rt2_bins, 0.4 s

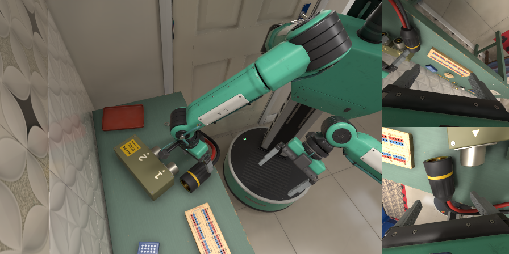R 534 -358 907, -7 27 -96, -35 -91 -23, 110. L 522 -106 994, 50 -38 -78, 36 91 -21, 110. Camera 892 -258 1624, -54 -21 -82, -42 90 5

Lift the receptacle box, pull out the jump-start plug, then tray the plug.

0 129 140 101 132 133 128 48 128 128 128 128 128 128 0
